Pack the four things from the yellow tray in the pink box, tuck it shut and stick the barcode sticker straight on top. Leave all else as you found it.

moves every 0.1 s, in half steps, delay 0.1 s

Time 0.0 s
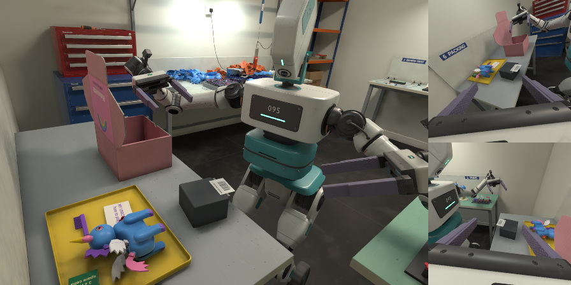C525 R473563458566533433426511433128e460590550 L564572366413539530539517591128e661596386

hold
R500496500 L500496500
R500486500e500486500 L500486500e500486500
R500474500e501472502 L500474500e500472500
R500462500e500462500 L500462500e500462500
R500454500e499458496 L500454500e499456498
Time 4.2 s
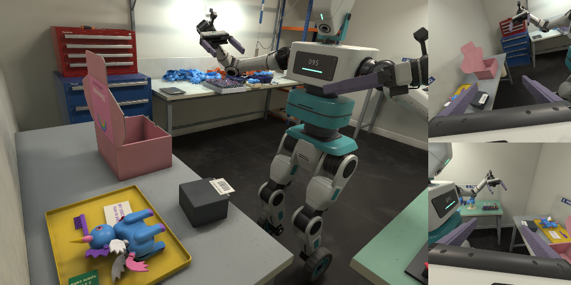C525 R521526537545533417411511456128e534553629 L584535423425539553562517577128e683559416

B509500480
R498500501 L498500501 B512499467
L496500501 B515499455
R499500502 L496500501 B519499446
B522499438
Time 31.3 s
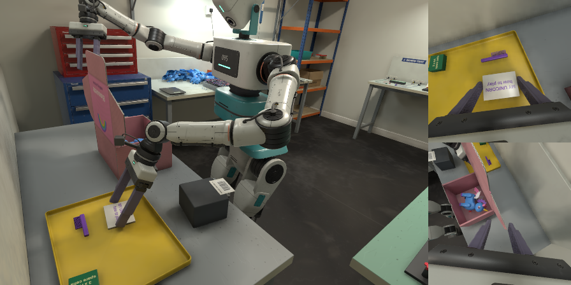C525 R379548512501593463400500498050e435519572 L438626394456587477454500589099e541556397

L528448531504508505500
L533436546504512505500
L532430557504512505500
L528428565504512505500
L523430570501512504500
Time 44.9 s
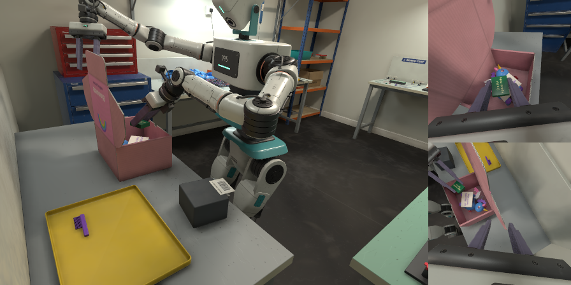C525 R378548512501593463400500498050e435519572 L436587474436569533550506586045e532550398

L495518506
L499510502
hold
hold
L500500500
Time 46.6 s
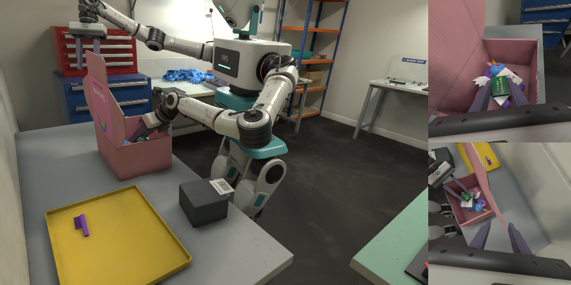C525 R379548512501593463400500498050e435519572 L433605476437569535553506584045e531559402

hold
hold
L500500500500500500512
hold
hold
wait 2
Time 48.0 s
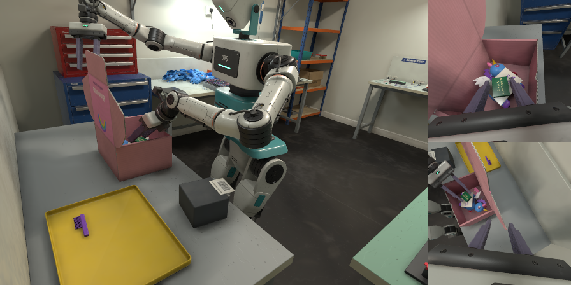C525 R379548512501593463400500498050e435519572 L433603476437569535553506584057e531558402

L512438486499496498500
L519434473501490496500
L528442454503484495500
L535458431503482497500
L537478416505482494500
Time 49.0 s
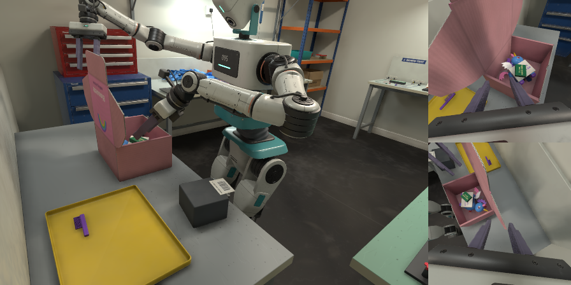C525 R379548512501593463400500498050e435519572 L446586444434572523531498595057e555545391

L498526396506480492500
L490526397504480493500
L482528399504478493500
L475530403503476491500
L467532404503476491500
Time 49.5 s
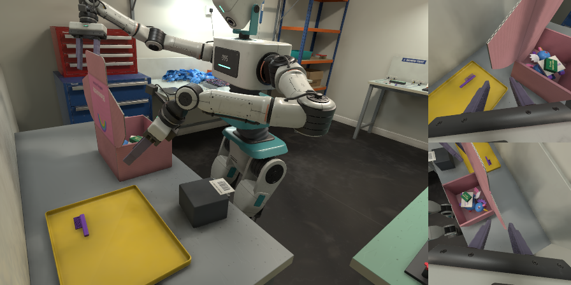C525 R379548512501593463400500498050e435519572 L444593415436575515511490599057e561544391

L459532406503474491500
L453532412501472489500
L445532421498468488500
L442532432498466488500e418500519
L445528448495466489500
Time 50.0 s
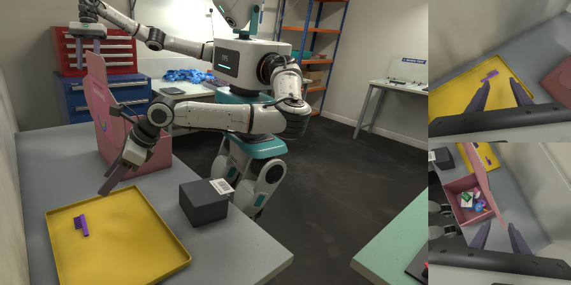C525 R379548511501593463400500498050e435519572 L432602390442582501485487598057e546547393

L453524468490466488500
L465522490488466489500
L480516502489470493500
L492510509490474495500
L500506508493482496500
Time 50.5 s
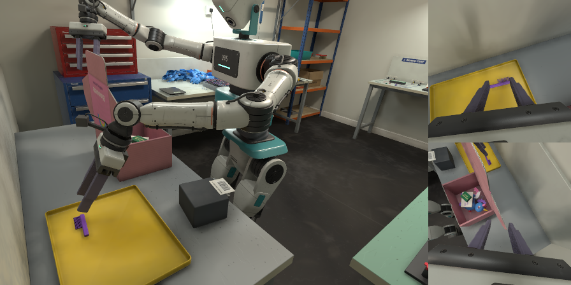C525 R378548512501593463400500498050e435519572 L421609383454586480455496589057e527547400

hold
hold
hold
L499508498500500500540
L499516496500500500540
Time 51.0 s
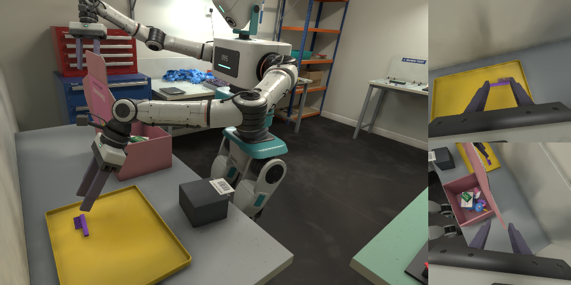C525 R379548512501593463400500498050e435519572 L421610384457586474448500585057e525547401

L497524497500500500540
L496528495500500500540
L496530495500500500525
L497530497
L495528497
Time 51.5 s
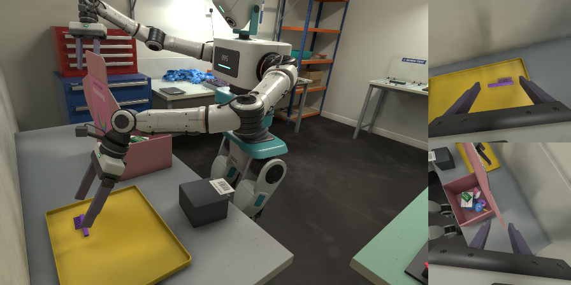C525 R379548512501593463400500498050e435519572 L421617383458587474448500585112e524549402

L494526495
L494528495
L497528497
L497522497
L498516499
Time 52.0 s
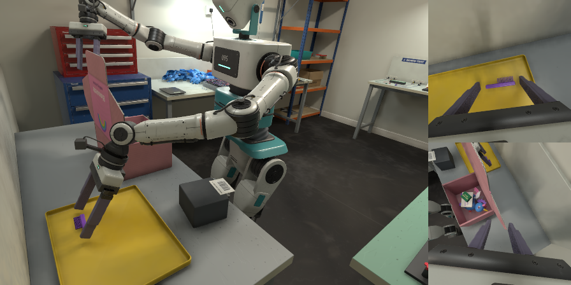C525 R379548512501593463400500498050e435519572 L419624382458587474447500585112e522553404

L498510501
hold
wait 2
L500498500500500500474
hold
hold
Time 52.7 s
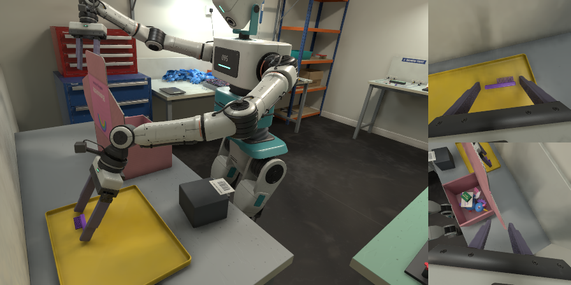C525 R379548512501593463400500498050e435519572 L419626382457587474448500585112e521554405

hold
hold
hold
hold
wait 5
L502490499
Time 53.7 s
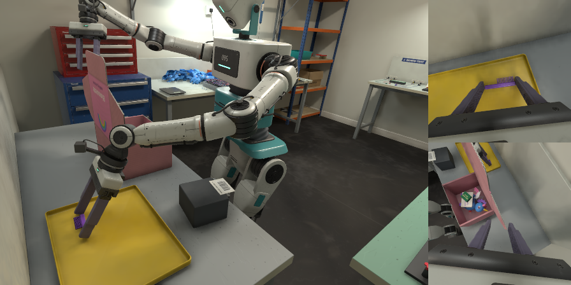C525 R379548512501593463400500498050e435519572 L419626382457587474448500585089e521554405

L504478501500502500500
L516468504502512499500
L532462509506524500500
L551456516508532500500
L564454525508534500500
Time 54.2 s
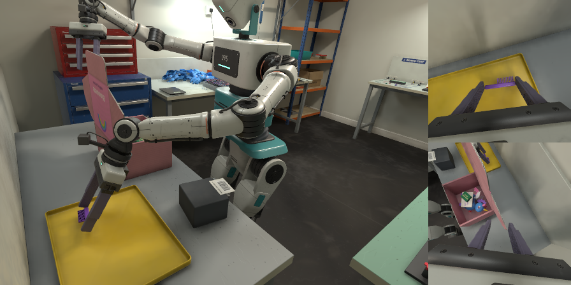C525 R378548512501593463400500498050e435519572 L423620382455587479456499590089e527551401

L569454535508536500500
L572454545508536500500
L568450559509536502500
L561450571509538502500
L550452583506538500500
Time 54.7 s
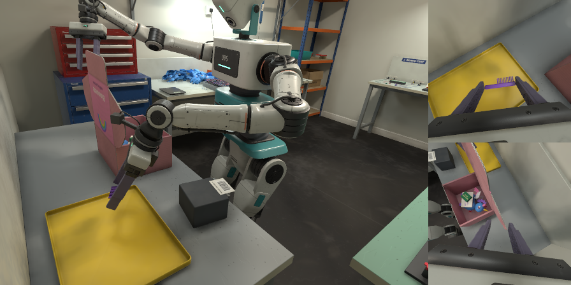C525 R379548511501593463400500498050e435519572 L439608391451587498484493598089e550546392

L540454590502536501500
L528456598501536504500
L517460604501534504500e499484498
L505464605499534504500e479488500
L496470606497534505500
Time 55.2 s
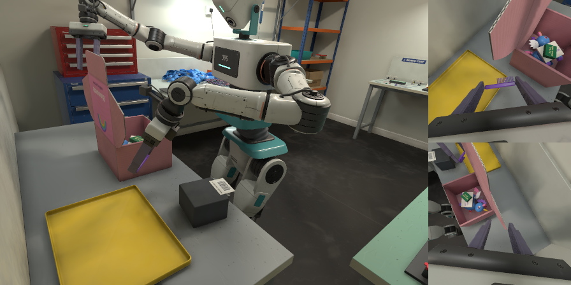C525 R379548512501593463400500498050e435519572 L451594418451585518521491597089e557541390

L488476606497534503500
L482480606495534504500
L473484604495532506500
L469490604495532506500
L466496600495534504500
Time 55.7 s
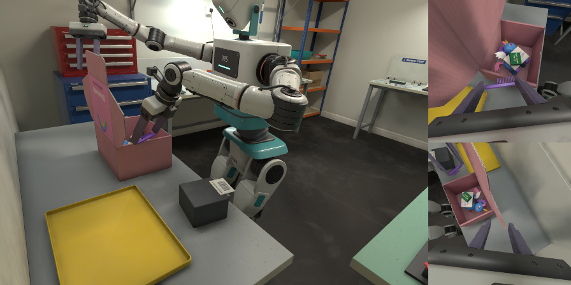C525 R379548512501593463400500498050e435519572 L447587448456585530552497586089e543542393

L462498597493536504500
L459502594492536502500
L458506588494534502500
L460512581494534502500
L463516572494534502500
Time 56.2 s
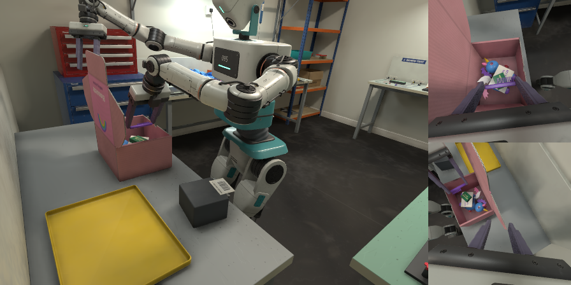C525 R379548512501593463400500498050e435519572 L438587472464586537575503566089e519543404

L471514550494528502500
L481510529497520503500
L491506513499512502500
L496504507
L497502503
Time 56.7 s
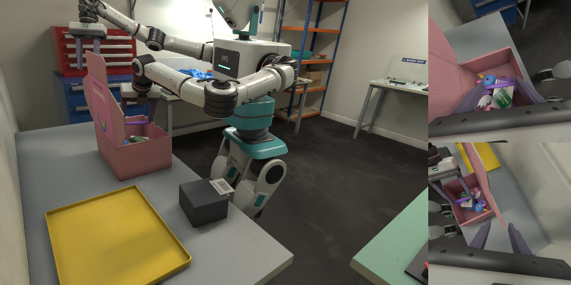C525 R379548512501593463400500498050e435519572 L430591487474587542590506543089e507544414

L498502501
hold
hold
L501516502
L499532502e501508502
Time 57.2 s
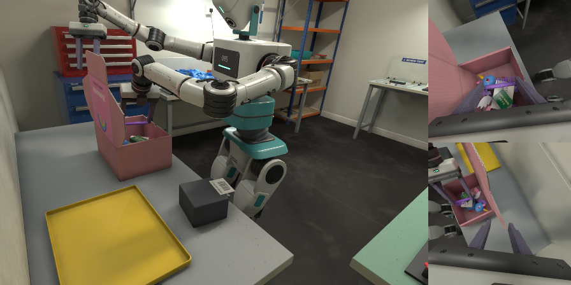C525 R379548512501593463400500498050e435519572 L430591487474587542590506543089e507544414

L497546505
L497552505
L497544505
L499532502
L500522500
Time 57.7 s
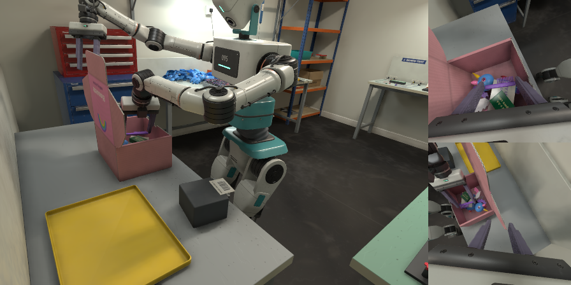C525 R379548512501593463400500498050e435519572 L429603488474587542590506543089e507549416

L500514500
L498506501
hold
L500500500
hold
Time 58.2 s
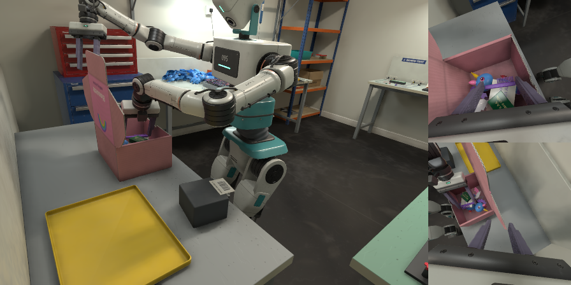C525 R379548512501593463400500498050e435519572 L429606489474587542590506543089e507550416

L499500498500500500512
hold
hold
L500500500
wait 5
L500492500
L501480498
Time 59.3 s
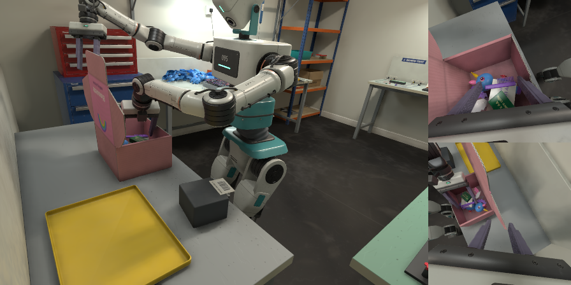C525 R379548512501593463400500498050e435519572 L429606488474587542590506543101e507550416

L503460495
L504444493499498498500
L512428484498490494500
L518414470496482493500
L526412455495476491500
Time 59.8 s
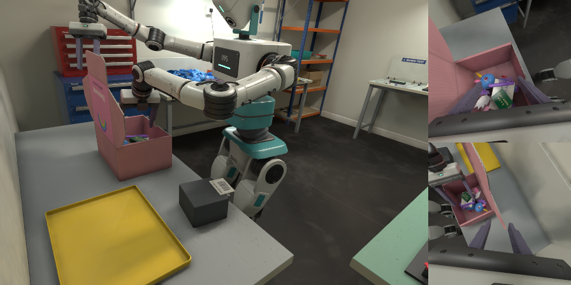C525 R379548512501593463400500498050e435519572 L430594486474588540588505546101e507544414

L531420445495472489500
L533426436493470490500
L534430431493468492500
L533430429496466493500
L532434426494466495500
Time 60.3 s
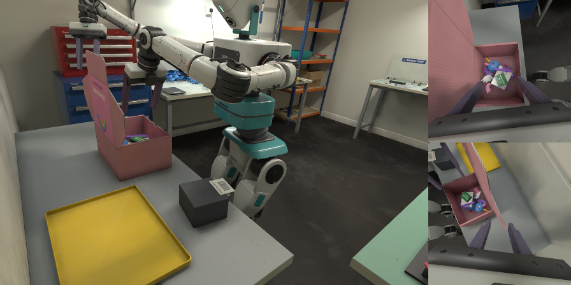C525 R379548512501593463400500498050e435519572 L439571470472592528573502568101e514530407

L531438422497466497500
L530442418498464499500
L523450411500466500500
L513458406502470499500
L497476401504478499500
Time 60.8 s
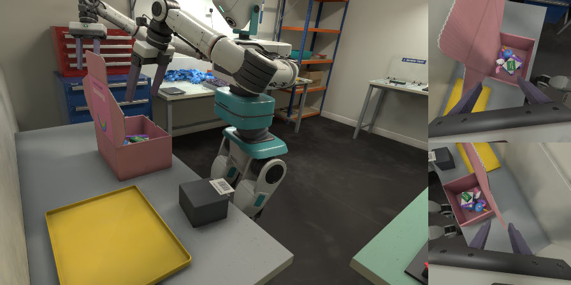C525 R379548512501593463400500498050e435519572 L447554448466593516546502589101e527522399

L486490404502484499500
L484502419500490500500
L485506442500494500500e510496497
L488504468e502496499
L493500485
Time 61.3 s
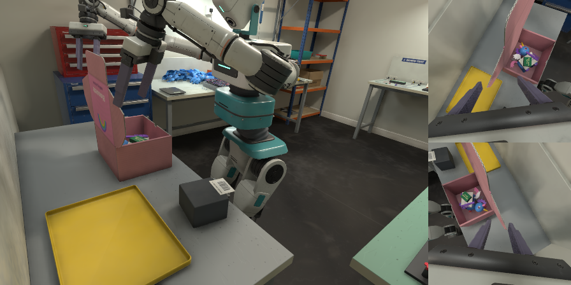C525 R379548512501593463400500498050e435519572 L445551426465593513533500594101e533522396

L499502496
hold
hold
hold
R496512495 L491506497500500500460
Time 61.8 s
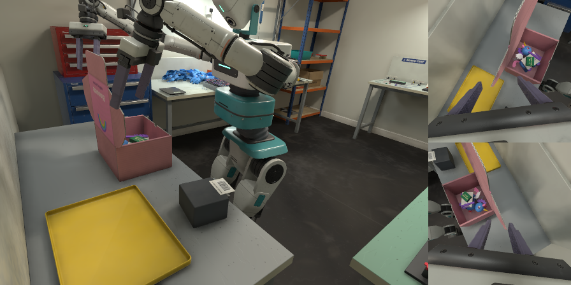C525 R379548512501593463400500498050e435519572 L443552423464593513533500594101e533522396

R493524490 L483516493500500500460
R490536486 L477530494500500500460
R489544485500502500500 L477540499
R496550480 L480546504500500500460
R504552478500502500500 L484546509500498500474
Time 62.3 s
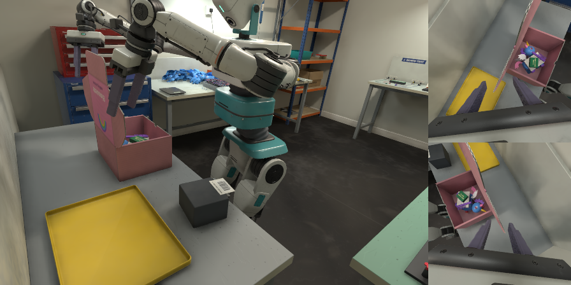C525 R376557508501593463400500498050e435522571 L438559422465593513533499594065e530524397

R509546483500510500500 L490538516498486501500
R514538490500518500500 L498528520498476501500
R518526497500528500500 L504518520500470500500
R519514501500534500500 L507510517500466500500
R518506503500536500500 L508504512500466500500
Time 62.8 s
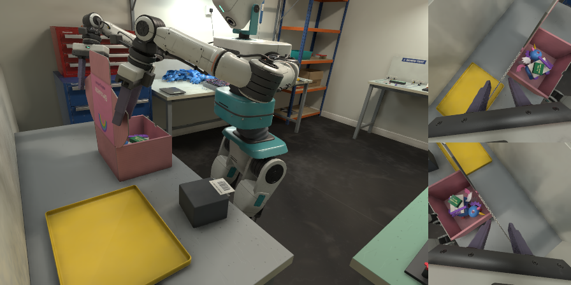C525 R380567505494593464401500515050e434532577 L437567426463593505514500599050e529527397

R516504506501536498500 L507502510501466498500
R514502506503538497500 L509502510501466496500
R514502506503538497500 L509500510501466496500
R514500506502536499500 L510500512499466498500
R516500506502536499500 L508500514500466500500
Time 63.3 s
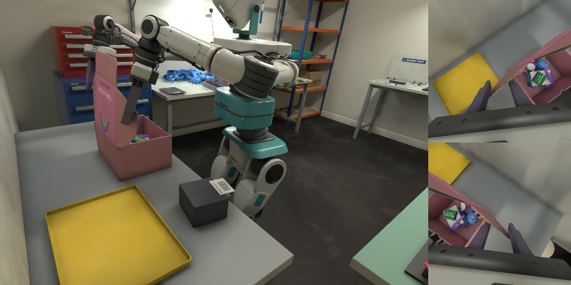C525 R384568506484594469411500546050e434535583 L440568429466594495484500599051e527526399

R522502504501538498500 L507500517500466500500
R525502501501538498500 L508500520501466502500e483488512
R527502500499536498500 L508500520499466502500e485486511
R530502501500536500500 L507500523499466502500
R542504500500528500500 L507500531499470504500
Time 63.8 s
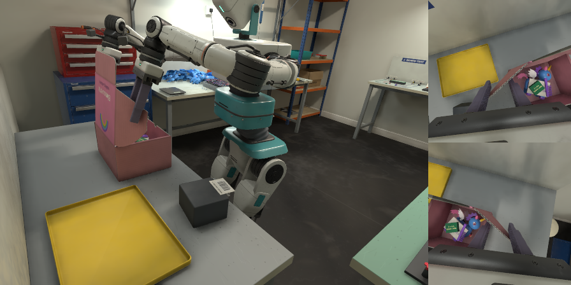C525 R390568507474594478435500576050e434536585 L442568434469593482451500587051e522523402

R555508494498516501500 L510502541497476505500
R559510488 L511506549495486506500
R558510485499500502500 L506508555494496508500
R556510477499500502500 L502508554494502508500
R550508470498502501500 L502510554496502507500
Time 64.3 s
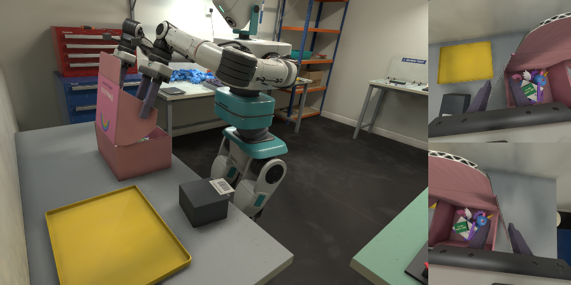C525 R404570505470593480443500582050e435539586 L444569445467591475438500579050e515522406

R541506469499504498500e497488476 L503512545495500506500
R532506474e497482482 L506510534497498503500
R516502485499502498500e498492488 L504506520
hold
hold
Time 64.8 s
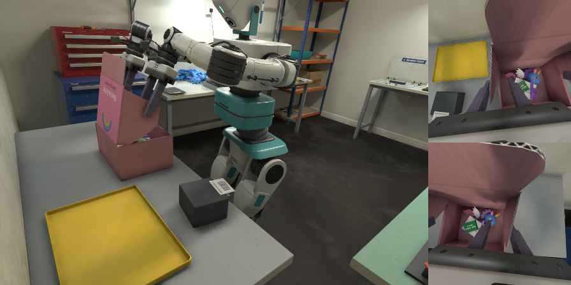C525 R413572498470593480446501584050e434537582 L445572455463588471439500579050e510522411

L500502500
L500502500501500502460
L500500500501500502460
L500500500500500500460
hold
L500500500500500500466
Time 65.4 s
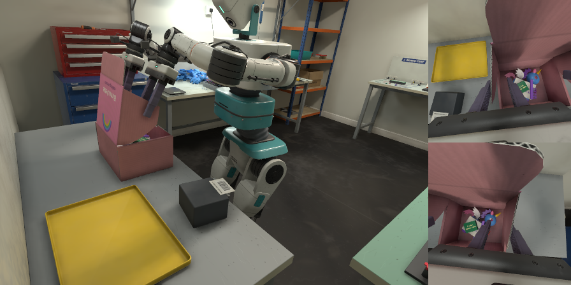C525 R413572498471593480446501584050e434538582 L445572455462588472439499579034e510522411

hold
hold
hold
R505506503497500505497 L501504504497500503500
R508512506493500511500 L506510507494500508500
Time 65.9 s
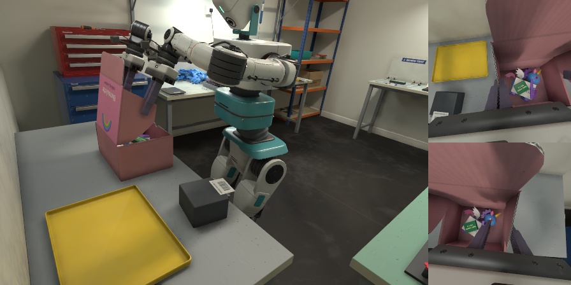C525 R413572499471593480446501584050e434537582 L446572455463588472438499579002e510522411

R514518511490500516500 L511516507489500514500
R514522512487500519500 L513520509486502517500
R516524512485498519500 L514522511485502519500e492490509
R514526512485498519500 L514522511486500517500e489476514
R514526511485500519500 L511522509486500517500e484486517
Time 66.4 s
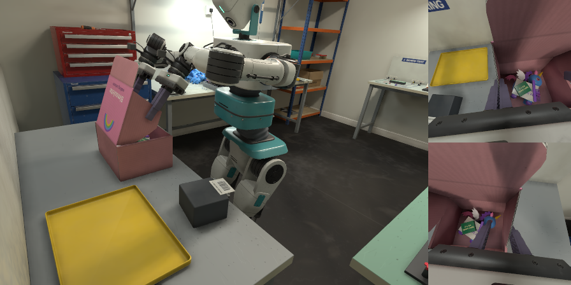C525 R417577501457585470445501583047e436543592 L448576457450578463439499579002e509522412

R511528509487500519500 L511524507486502517500e482490522
R509528510487498521500 L511524507486502517500e478488525
R511522509487498519500 L511524507486502517500e474486533
R516500510493498511500 L508526506486502517500e472486538
R517474514499498504500 L509528503486502517500e468490547
